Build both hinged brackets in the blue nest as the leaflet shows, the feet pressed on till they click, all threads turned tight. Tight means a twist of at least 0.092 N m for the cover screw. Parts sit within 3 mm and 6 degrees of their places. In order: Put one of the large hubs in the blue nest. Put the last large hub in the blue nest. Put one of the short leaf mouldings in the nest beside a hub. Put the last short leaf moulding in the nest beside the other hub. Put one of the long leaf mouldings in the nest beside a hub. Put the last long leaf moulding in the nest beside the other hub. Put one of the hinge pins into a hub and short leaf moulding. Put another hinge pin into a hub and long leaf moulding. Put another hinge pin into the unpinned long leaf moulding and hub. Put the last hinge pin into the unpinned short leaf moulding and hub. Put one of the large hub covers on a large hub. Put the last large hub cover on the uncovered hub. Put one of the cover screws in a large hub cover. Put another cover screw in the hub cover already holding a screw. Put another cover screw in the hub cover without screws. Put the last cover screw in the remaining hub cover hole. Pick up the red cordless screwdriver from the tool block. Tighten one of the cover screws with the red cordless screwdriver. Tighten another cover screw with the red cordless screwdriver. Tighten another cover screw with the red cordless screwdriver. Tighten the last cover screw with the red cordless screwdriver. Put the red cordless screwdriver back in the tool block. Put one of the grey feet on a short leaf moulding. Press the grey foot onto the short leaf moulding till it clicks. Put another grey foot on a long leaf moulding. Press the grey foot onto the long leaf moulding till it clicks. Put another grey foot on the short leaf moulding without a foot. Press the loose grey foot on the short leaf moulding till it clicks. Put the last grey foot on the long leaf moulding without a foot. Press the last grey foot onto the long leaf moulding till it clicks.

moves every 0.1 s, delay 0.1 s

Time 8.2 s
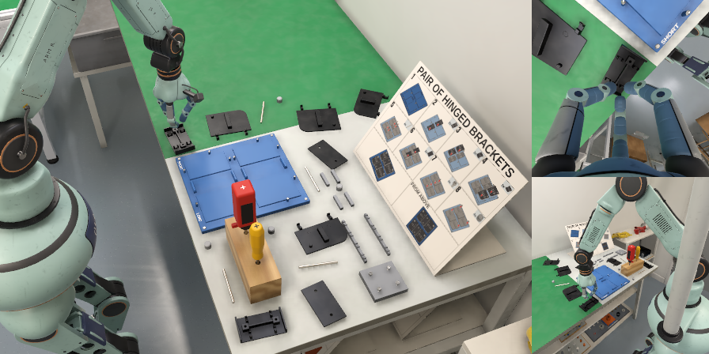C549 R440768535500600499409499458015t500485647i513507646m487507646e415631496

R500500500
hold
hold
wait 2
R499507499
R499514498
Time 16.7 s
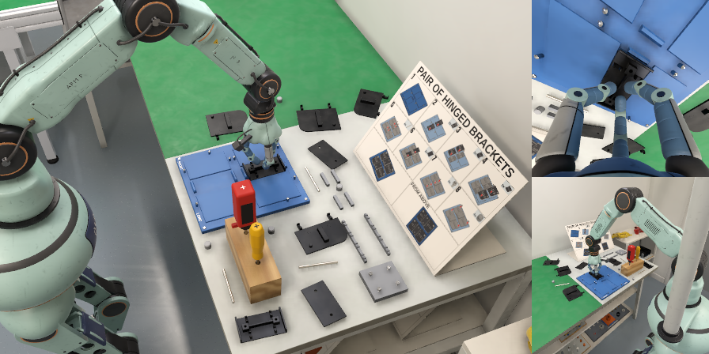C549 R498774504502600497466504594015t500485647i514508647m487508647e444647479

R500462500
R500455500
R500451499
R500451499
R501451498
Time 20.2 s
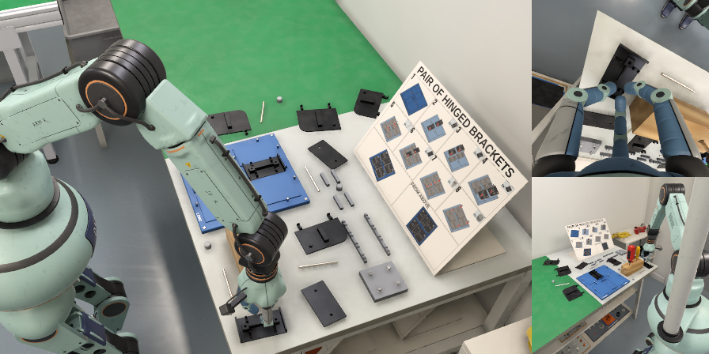C549 R497772394500600500476500597014t500485647i513508647m487508647e446643418

hold
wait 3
R499508500
R498515500
R498518500
R499516499
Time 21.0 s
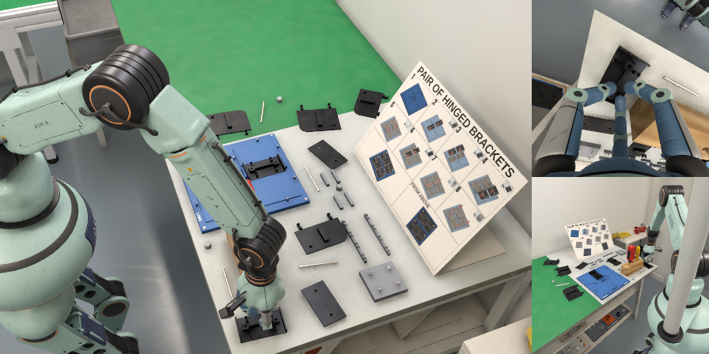C549 R496777394500600500476500597014t500485647i513508647m487508647e447645418

R499514499
R499511500
R500506500
hold
hold
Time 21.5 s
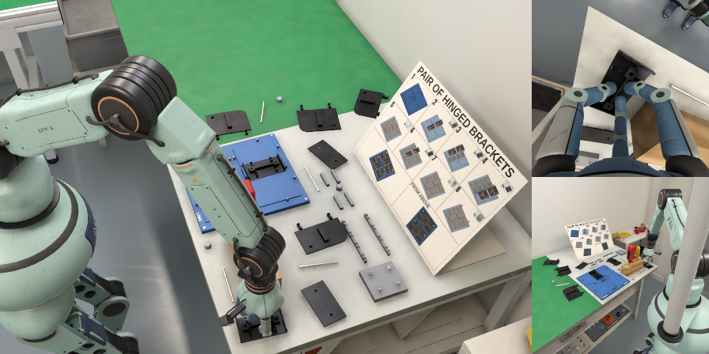C549 R496782393500600500475500597014t500485647i513508647m487508647e449649417

Rt500505500i496497500m505497500
hold
Rt500505500i495497500m505497500
Ri495497500m505497499
Rt500500499i495497500m501499500
Rt500502499i498498499m502498499
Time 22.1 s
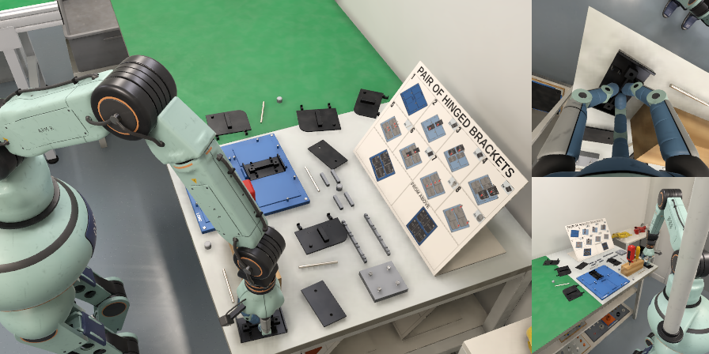C549 R496782393500600500476500597004t500489647i508505648m492505647e449649417

Rt500506497i495497496m505496496
Rt500508497i495496496m507495496
Rt500507497
Rt500506498m505496497
hold
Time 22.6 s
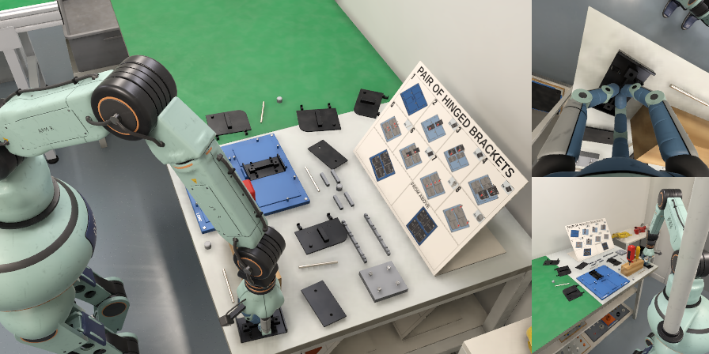C549 R496782393500600500476500597002t500489647i507505647m493504647e449649417

hold
R500494500
R500487500
R500480500i494496496m506496496
R500475500
R500466500
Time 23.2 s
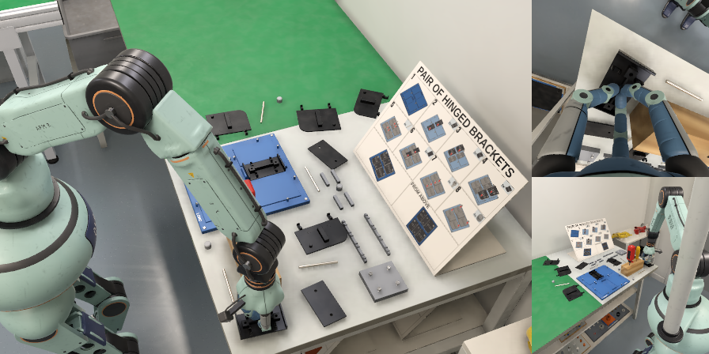C549 R496776393500600500476500597002t500490647i507505646m494505646e446644418

R500457500
R499453500
R500452500
R500450500
R500450500
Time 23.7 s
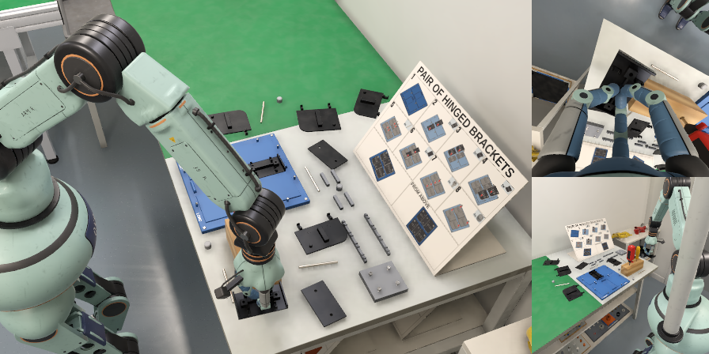C549 R496755393500600500475500597002t500490647i507505646m494505646e438633421

R500451500
R500450500
R499451502
R498452506
R495457517
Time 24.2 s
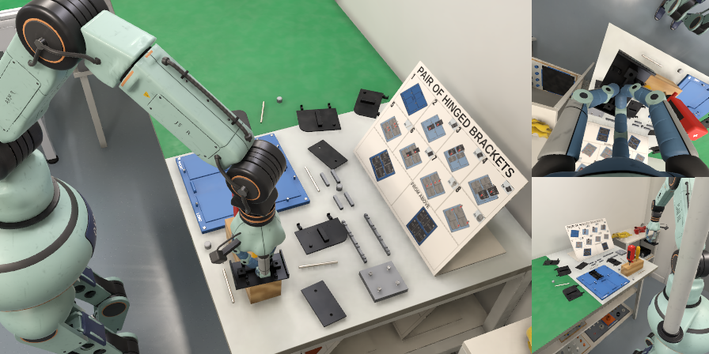C549 R496725394500600500476500597002t500490647i507505646m494505646e424620427

R491466530
R486479546500499501500
R483490558500498500500
R481498563501498500500
R480500565501498501500
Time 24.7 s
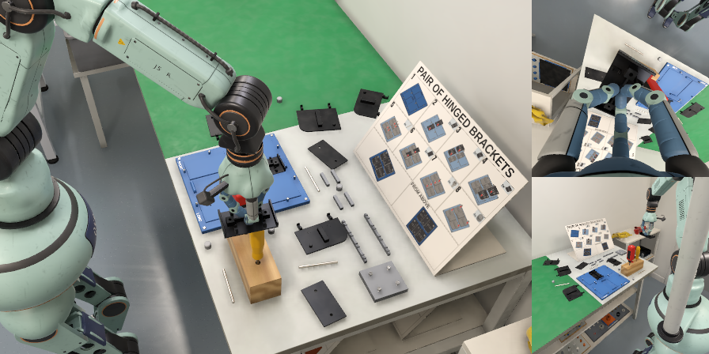C549 R490712413500600499474501597002t500490647i507505646m494505646e414613437

R480500565501498501500
R480500565501498500500
R481501565501498500500
R480501566501498500500
R481501565501498501500
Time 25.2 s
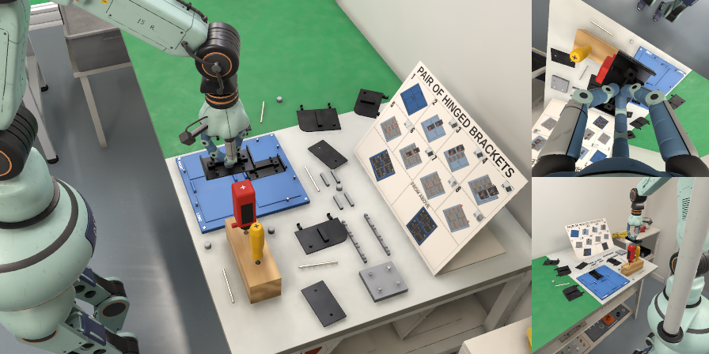C549 R480712448501600499471501596002t500490647i507505646m494505646e402608447

R481502564501497501500
R482508561
R484514554501498500500
R488523544501498500500
R491530533
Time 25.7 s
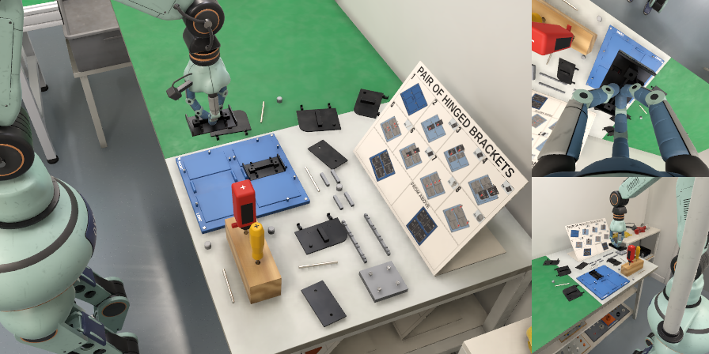C549 R469716483500600499466501594002t500490647i507505646m494505646e401608456

R494538523
R496543515
R498544508t500506497i495496497m505495497
R499545503
R500545501
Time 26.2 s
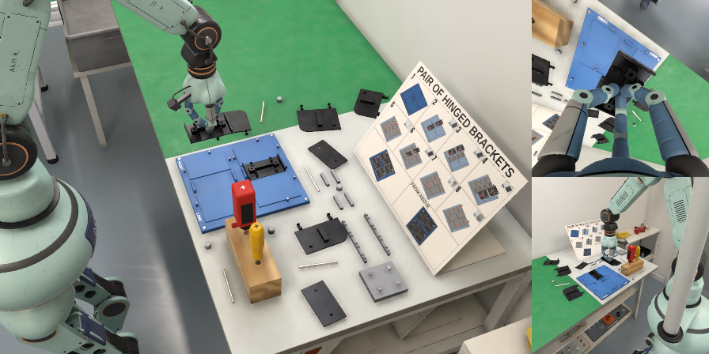C549 R466738493500600499466501594002t500490647i507505646m494505646e413614464

R500545500
R500545500
R500544500
R500542500
R500537500
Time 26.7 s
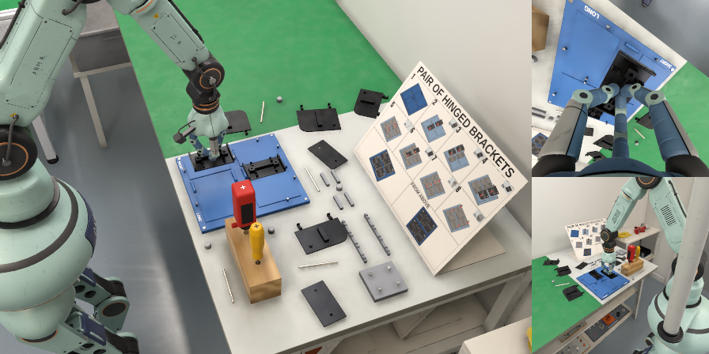C549 R466762493500600500466500594002t500490647i507505646m494505646e428626472

R500528500
R500518500
R500509500
R500502500
hold
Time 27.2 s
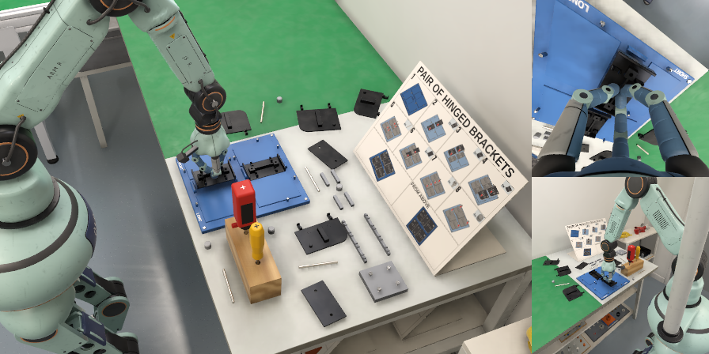C549 R466773493500600500466500594002t500490647i507505646m494505646e433632475

hold
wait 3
R499505500498500498500
R499510500496500497500
R499511501496500497500
R500509501
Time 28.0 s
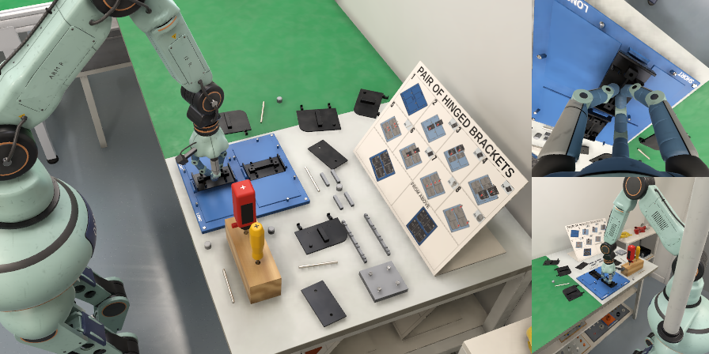C549 R466776493503600496466504594002t500490647i507505646m494505646e434633476

R499508500499500499500
R500507500
hold
hold
R500500500
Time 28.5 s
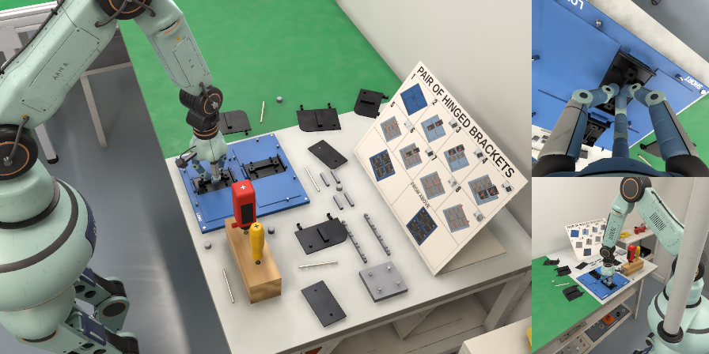C549 R466779493504600495466506594002t500490647i507505646m494505646e435636479

hold
Rt500504498i496497497m505497497
Rt500501499i499499499m502499499
Rt500499500i501501500m499501500
Rt500497500i503502500m497501500
Rt500495500i504502500m495502500
Rt500495500i505502500m494502500
Rt500498499
hold
